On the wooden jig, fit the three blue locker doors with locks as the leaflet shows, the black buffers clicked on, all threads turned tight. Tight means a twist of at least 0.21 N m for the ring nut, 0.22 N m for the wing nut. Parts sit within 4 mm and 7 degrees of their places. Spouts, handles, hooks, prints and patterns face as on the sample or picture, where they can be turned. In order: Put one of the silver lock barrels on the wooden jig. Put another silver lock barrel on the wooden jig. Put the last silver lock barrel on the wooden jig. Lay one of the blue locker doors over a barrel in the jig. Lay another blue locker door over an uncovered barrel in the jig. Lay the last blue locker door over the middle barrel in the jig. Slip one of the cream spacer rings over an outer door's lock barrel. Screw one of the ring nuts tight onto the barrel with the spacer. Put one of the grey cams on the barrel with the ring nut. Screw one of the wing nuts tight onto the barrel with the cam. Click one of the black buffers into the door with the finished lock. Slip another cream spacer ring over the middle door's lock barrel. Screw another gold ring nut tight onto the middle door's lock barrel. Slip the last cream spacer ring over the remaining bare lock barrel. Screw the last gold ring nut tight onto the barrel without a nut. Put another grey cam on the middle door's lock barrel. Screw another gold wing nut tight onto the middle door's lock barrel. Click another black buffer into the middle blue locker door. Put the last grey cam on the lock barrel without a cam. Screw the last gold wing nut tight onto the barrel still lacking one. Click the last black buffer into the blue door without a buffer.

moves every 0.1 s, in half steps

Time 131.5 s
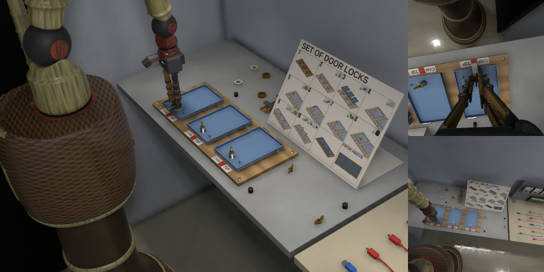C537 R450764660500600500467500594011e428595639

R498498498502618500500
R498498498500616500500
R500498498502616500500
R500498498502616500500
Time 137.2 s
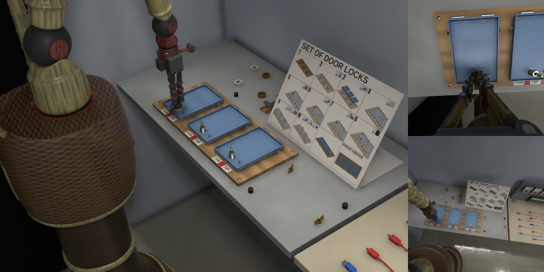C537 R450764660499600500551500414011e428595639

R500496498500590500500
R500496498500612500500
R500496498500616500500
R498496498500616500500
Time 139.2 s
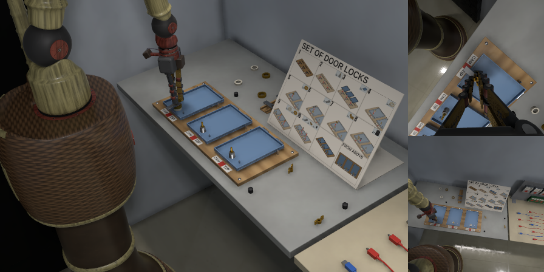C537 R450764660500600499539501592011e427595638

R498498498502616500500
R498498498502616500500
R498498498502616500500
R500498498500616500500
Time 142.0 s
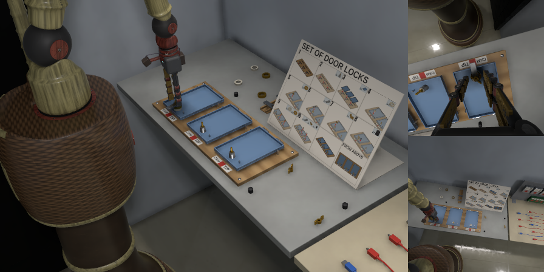C537 R450764660500600500456500590040e428595638

R498496498500384500500
R498496498500384500500
R500496498500384500500
R500498498500384498500
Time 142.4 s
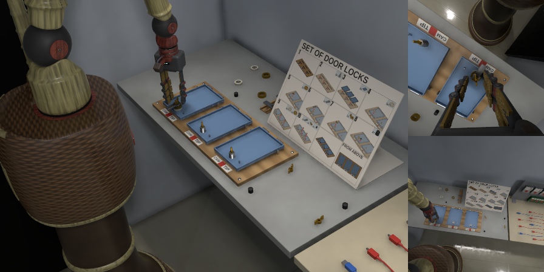C537 R450764660499600500404499528040e428595638

R500498498500386498500
R498498498500386500500
R498496498500384500500
R500496496500384500500
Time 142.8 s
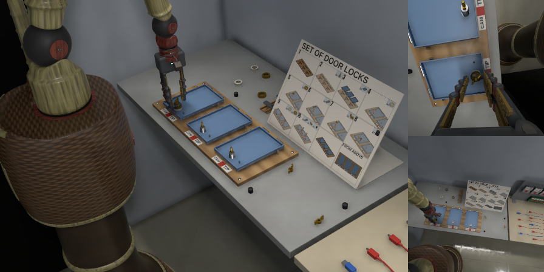C537 R450764660500600500415499447040e428595638

R500496496500384500500
R498498498500384500500
R498498498500384500500
R498496498500384500467
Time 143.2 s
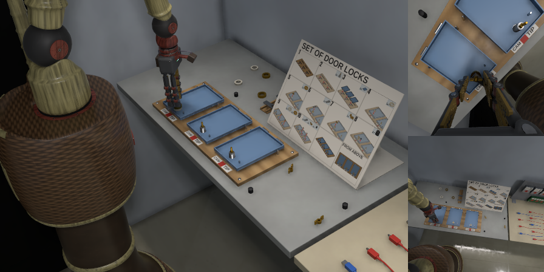C537 R450764660499600499483499402040e428595638

R500496498500386500500
R500496498502392500460
R498498498502430500500
hold
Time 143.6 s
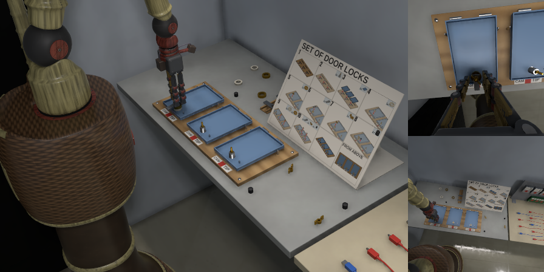C537 R450764660499600500551500414031e428595638

hold
R500496498
hold
hold
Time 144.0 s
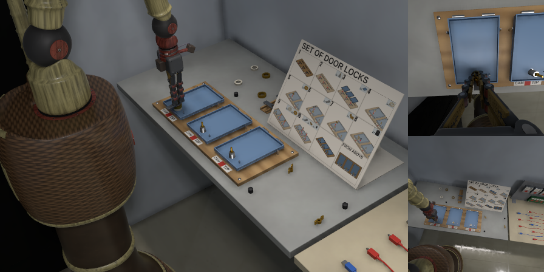C537 R450764660499600500552500415012e428595638

hold
hold
hold
R500496498500508498500
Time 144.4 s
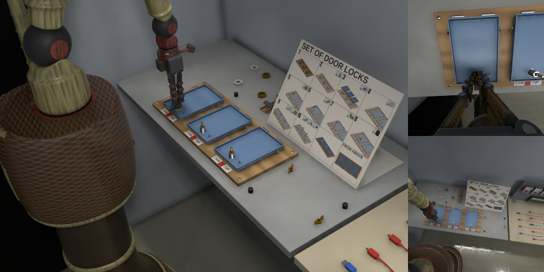C537 R450764660499600500552500415011e428595638

R500496498500546500500
R500496498500588500500
R500496498500610500500
R500496498500616500500
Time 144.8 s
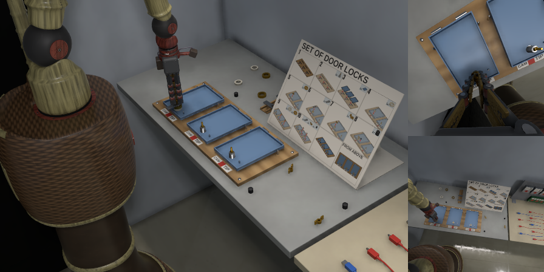C537 R450764660500600500513500401011e428595638

R500496498500616500500
R500496498500616500500
R500496496500616500500
R500496496500616500500
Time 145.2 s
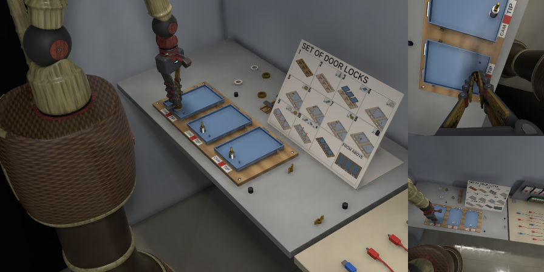C537 R450764660500600500427500431011e428595638

R500496496500616500500
R498496496500616500500
R498496496500616500500
R498496496500616500500
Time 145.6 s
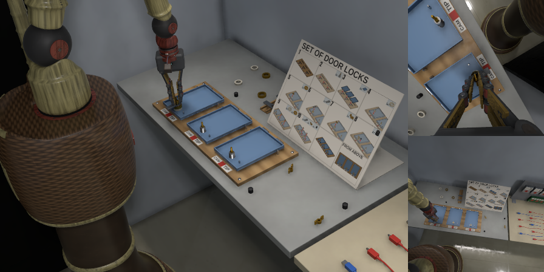C537 R450764660500600499400500508011e428595638

R498496496500616500500
R498496496502616500500
R498496496502616500500
R498496496500618500500
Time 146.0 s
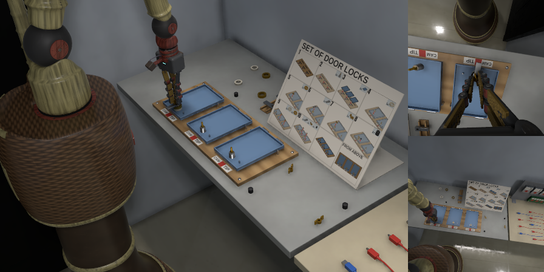C537 R450764660500600500439500579011e427595638

R498496498500618500500
R498496498502616500500
R498496498502616500500
R498496498502616500500
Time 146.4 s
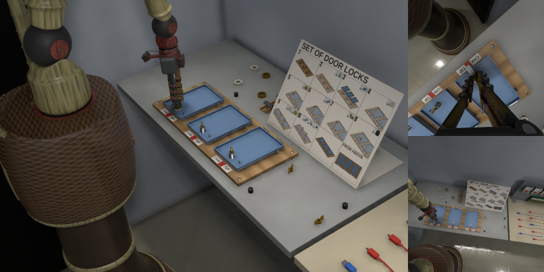C537 R450765660500600499519501598011e427595638

R498496498500616500500
R498496498502616500500
R498496498502616500500
R498496498500616500500
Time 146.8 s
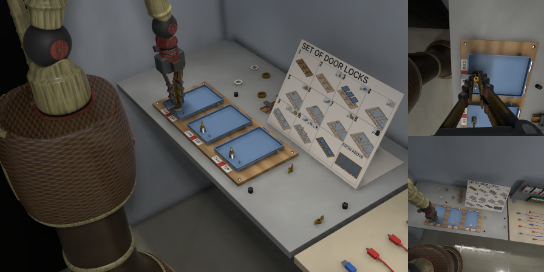C537 R450765660499600500586501552011e427595638

R500496500500616500500
R500496500502616500525
R500496498500616498500
R500496498500608498529
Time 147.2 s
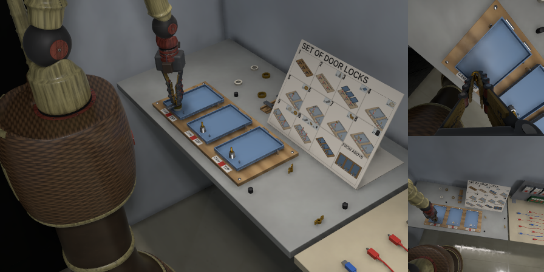C537 R450765660499600499596500471012e428595638

R498496498500570500500
hold
hold
hold
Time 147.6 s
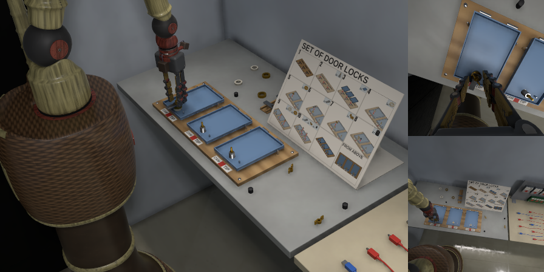C537 R450764660499600499582500443036e427595638

hold
hold
hold
R500496498500454500500
R500496498502408500500
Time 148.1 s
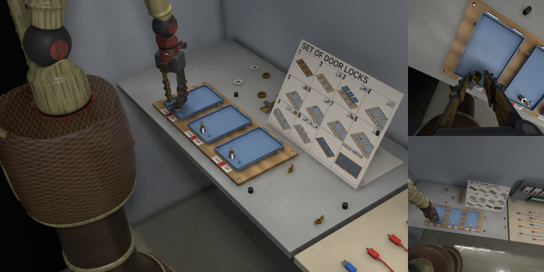C537 R450764660499600499593500463040e427595638

R500496498502386500500
R500498496500384498500
R500496498500384498500
R498496498500384500500
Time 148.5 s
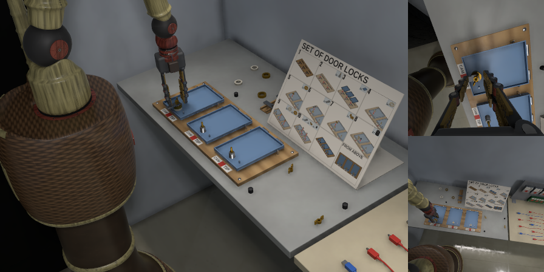C537 R450764660500600500590500544040e427595638

R498496498500384500500
R500498498500386500500
R500498498500386500500
R500496496500384500500
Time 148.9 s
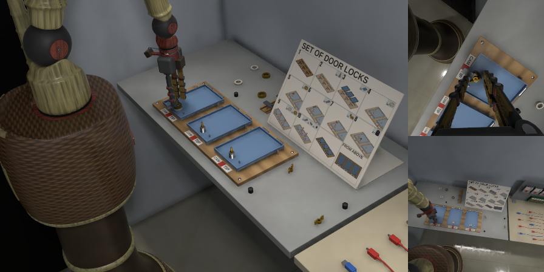C537 R450764660500600500528500596040e427595638

R498496496500384500500
R498496498500384500500
R498498498500384500500
R500498498500384498500
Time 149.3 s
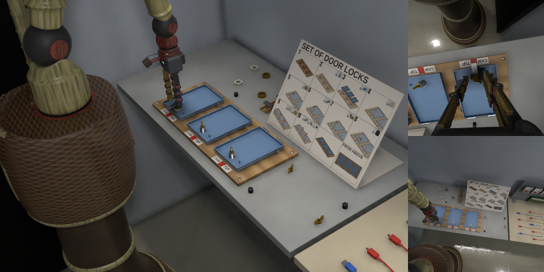C537 R450764660499600500447500585040e427595638

R500498496500384498500
R498496498500384500500
R498496498500384500500
R500496498500386500500
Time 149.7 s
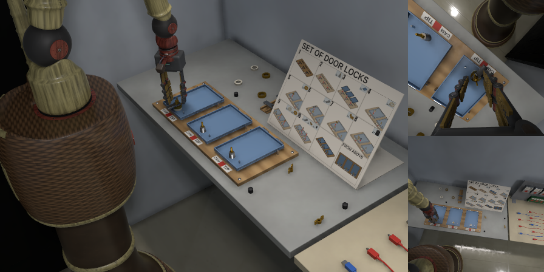C537 R450764660500600500402500518040e427595638

R500496496500386500500
R500496498500384500500
R498498498500384498500
R498498498500384498500
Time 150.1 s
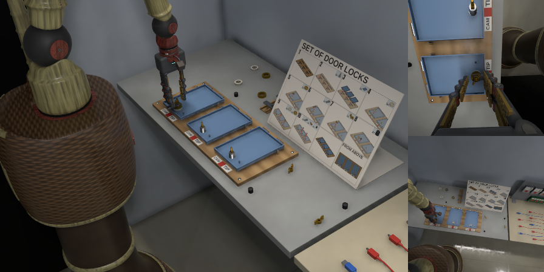C537 R450764660500600500421500439040e427595638

R498498498500384500500
R500496498500384500500
R500496496500384500500
R498496496500384500467
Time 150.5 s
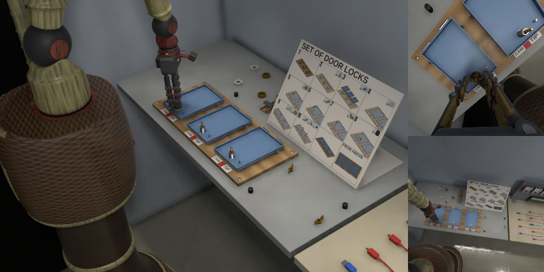C537 R450764660500600500493500400040e427595638

R498496498500386500500
R498498498500392500460
R500498498500430500500
hold
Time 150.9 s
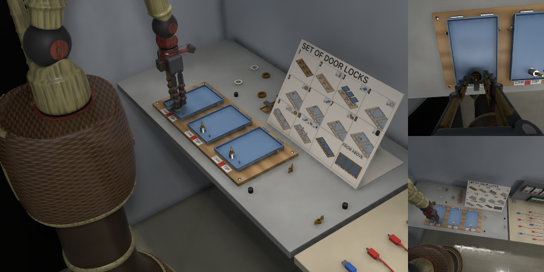C537 R450764660500600499552500415036e427595638

hold
R498496498
hold
hold
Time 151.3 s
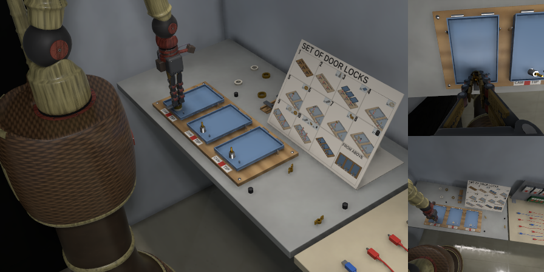C537 R450764660500600499552500415012e427595638

hold
hold
hold
R500496496502508500500
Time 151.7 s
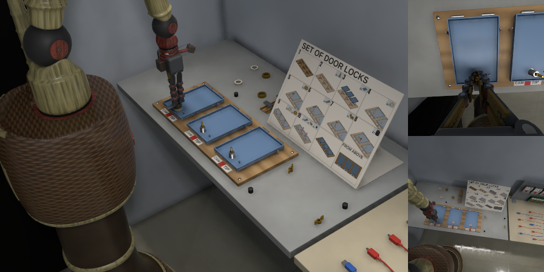C537 R450765660499600499552500414011e427595638

R500496498502546500500
R500496498500588500500
R500496498500610500500
R500496498500616500500
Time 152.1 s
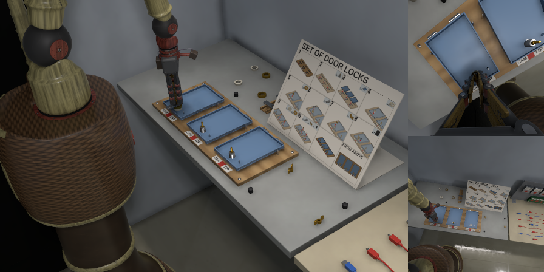C537 R450765660499600500492500400011e428595638

R500496498500616500500
R500496498500616500500
R500496498500616500500
R500496496500616500500
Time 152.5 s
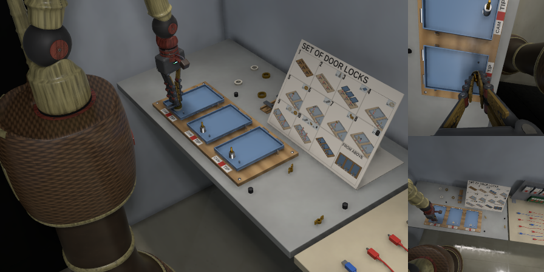C537 R450765660500600500420500439011e428595638

R498496496500616500500
R498496496500616500500
R498496496500616500500
R498496496500616500500
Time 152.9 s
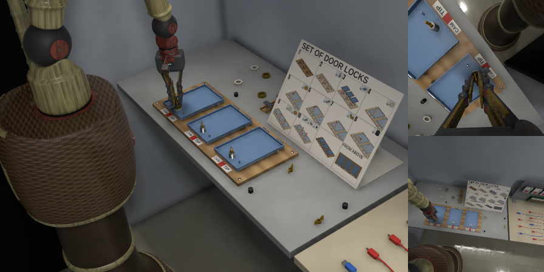C537 R450765660500600500402500518011e428595638

R498496496500616500500
R498496496502616500500
R498496498502616500500
R498496498502616500500
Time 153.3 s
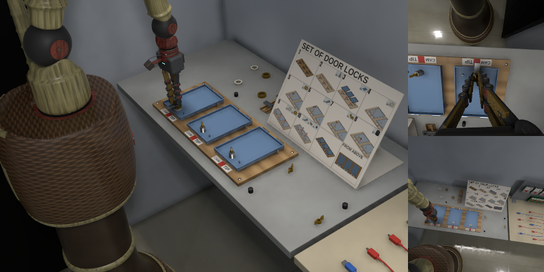C537 R450765660500600500448500585011e427595638

R498496498500616500500
R498496498502616500500
R498496498502616500500
R498496498502618500500
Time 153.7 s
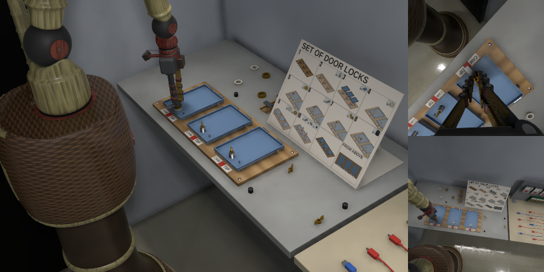C537 R450765660500600499529501596011e427595638

R498496498502616500500
R498496498502616500500
R500496498502616500500
R500496500502616500500
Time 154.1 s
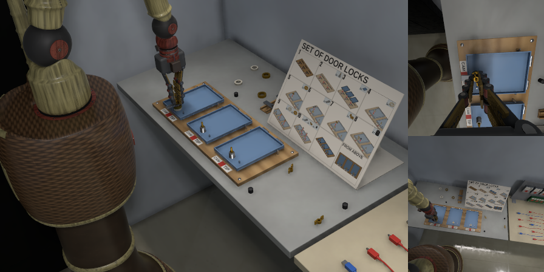C537 R450765660499600500590501543011e427595638

R500496500502616500500
R500496500500616500525
R500496498500616498500
R500496498500608498529
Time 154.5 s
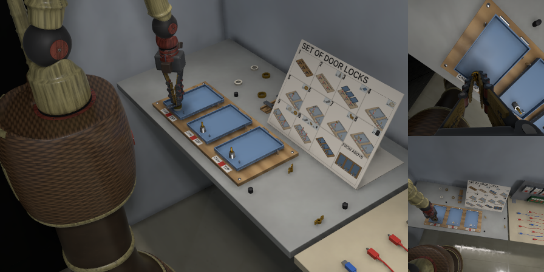C537 R450765660499600499596500471011e428595639

R500496498502570500500
hold
R498498496500504500500
hold
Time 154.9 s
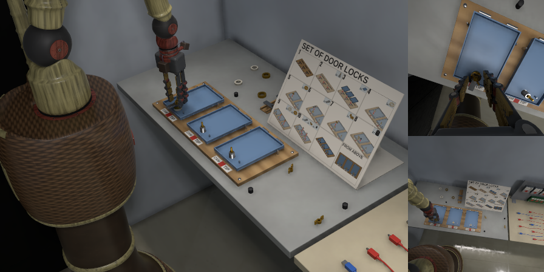C537 R450765660499600500582500443040e428595638

hold
hold
hold
R500496498500458500500e507500508
R500496498500414500500
